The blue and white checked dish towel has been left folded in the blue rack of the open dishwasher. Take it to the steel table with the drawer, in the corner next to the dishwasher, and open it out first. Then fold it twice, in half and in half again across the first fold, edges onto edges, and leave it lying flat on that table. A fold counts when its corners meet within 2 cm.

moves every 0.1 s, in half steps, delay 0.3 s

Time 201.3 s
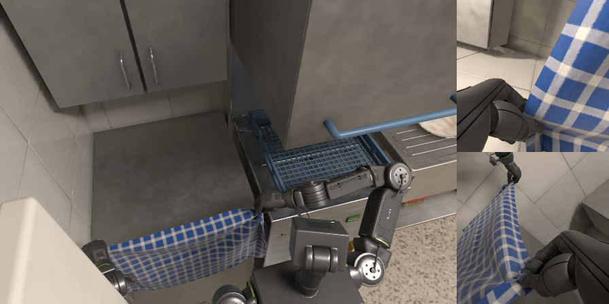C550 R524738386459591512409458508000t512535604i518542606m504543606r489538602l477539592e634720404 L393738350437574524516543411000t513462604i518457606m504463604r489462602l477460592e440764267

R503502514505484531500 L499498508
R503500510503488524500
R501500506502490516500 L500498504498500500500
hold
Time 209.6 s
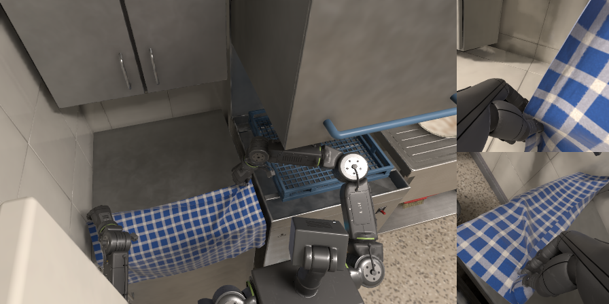C550 R514749423522593530413533462000t512536604i518543606m504544606r489538602l477539592e595704404 L383749387437573526517546413000t513462604i518457606m504463604r489462602l477460592e427752285

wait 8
R499502508504500500500 L499500510502498502500
R496506522508498503500 L495504524504498500500
R491514547516498504500 L489510549506498501500
R485520569521498506500 L485516569508498501500
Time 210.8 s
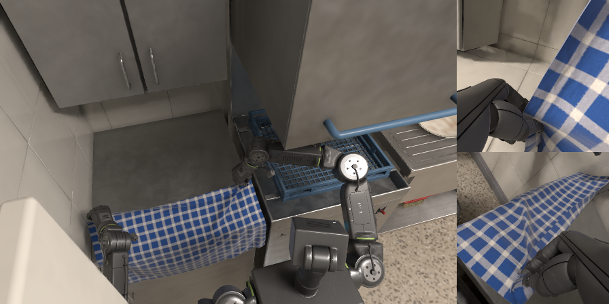C550 R514749423522593531413533462000t512536604i518543606m504544606r489538602l477539592e595704405 L383749387436573526517547413000t513462604i518457606m504463604r489462602l477460592e427752286

R481526582527498507500e479518508 L481520586512498501500
R478526590531496507500e475518507 L478522594512496501500
R478528594533496508500e473522507 L476522596514496501500
R478528596533496508500e473528509 L478522596514496501500
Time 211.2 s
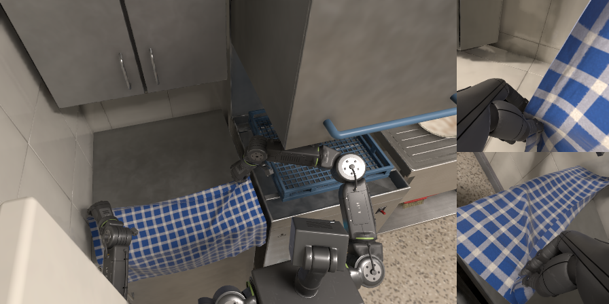C550 R512751430520591537413534464000t512536604i518543606m504544606r489538602l477539592e594706406 L381751394436572528518549415000t513462604i518457606m504464604r489462602l477460592e425749290

R478528594533498510500e471532511 L478524596514498501500
R478530592531498509500e471534511 L478524596512498501500
R479532588529498509500e471538511 L478526592510498499500
R481534586527498509500e469540511 L479528588510498499500
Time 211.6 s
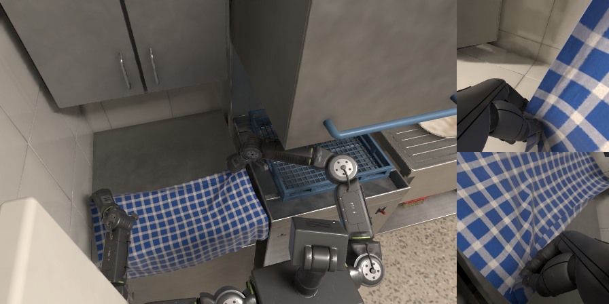C550 R507757449515582555412537469000t512536604i518543606m504544606r489538602l477539592e588712407 L376756413435569532520556420000t513462604i518457606m504464604r489462602l477460592e422742308

R481534584527498509500 L479528586510500499500
R479534582527498509500 L479528586510500499500
R481534581527498509500 L481528584508500497500
R482534579525498509500 L481528581508498497500
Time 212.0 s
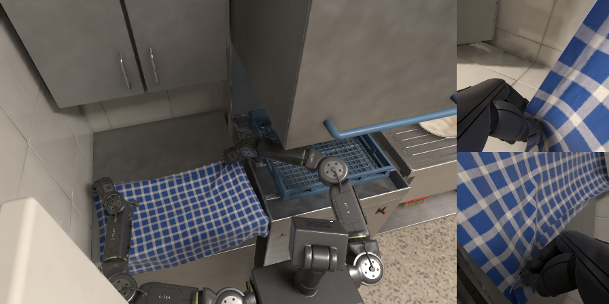C550 R503762463511574567411537474000t512536604i518543606m504544606r489538602l477539592e585716409 L372760428435568535522560423000t513462604i518457606m504464604r489462602l477460592e422739321

R482530573523498508500 L482526573508498497500
R483526565521498508500 L485524567508498497500
R486522557519498506500 L486520559508500497500
R489520549517498506500 L489518551508500497500
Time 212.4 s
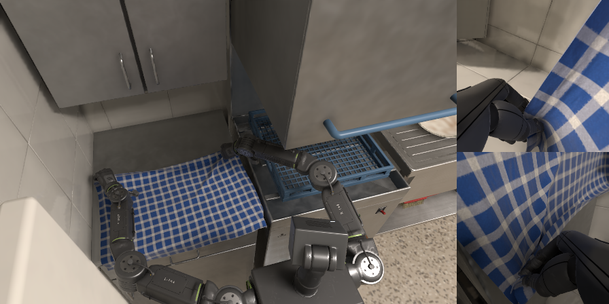C550 R499767478507563577409536478000t512536604i518543606m504544606r489538602l477539592e579725410 L368766443436567538523563426000t513462604i518457606m504464604r489462602l477460592e426741338

R492516537514500505500 L492514537
R495512526510500505500 L497508524
Re475532493
L504498500502498500500
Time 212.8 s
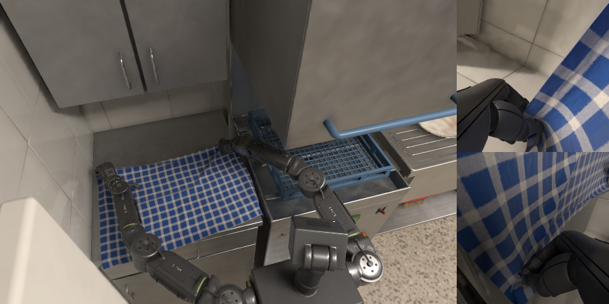C550 R496772491503554584408535481000t512536604i518543606m504544606r489538602l477539592e569736409 L365771455438567541524566429000t513462604i518457606m504464604r489462602l477460592e436748358

L504496496
hold
hold
R504498496
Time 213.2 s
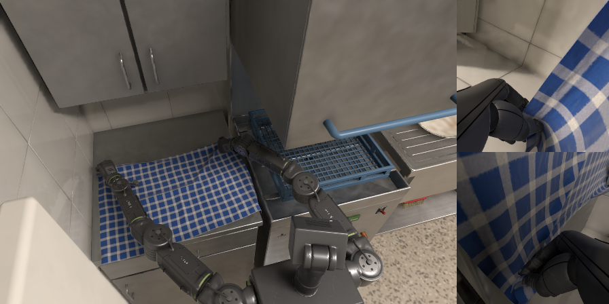C550 R495773493502552586408534482000t512536604i518543606m504544606r489538602l477539592e567740408 L364772458438567542525567430000t513462604i518457606m504464604r489462602l477460592e440749363

hold
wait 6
R505490490498500500500 L505490494502500500500
R506480485496502500500 L505478494504500502500
R507462473494504501500 L505458494508500505500
